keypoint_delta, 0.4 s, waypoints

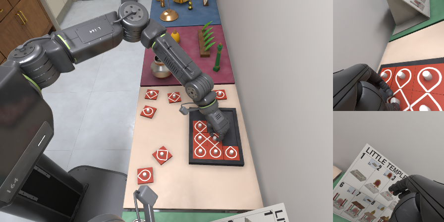R 25 426 -5, 0 100 0, 98 0 -22, 81, tips 13 -10 103, 18 89 104, 3 90 105, -11 90 102, -24 88 86. L 126 662 369, 1 100 -1, -67 1 74, 7, tips 13 -26 104, 13 -52 105, 6 -38 52, -8 -35 47, -18 -35 43. Base. Camera 703, -6 80 60, 100 7 0

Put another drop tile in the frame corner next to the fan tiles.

R500500500 L398478449504499512497500493t500504500i499495500m499502509r500501506l500501505 B500500500
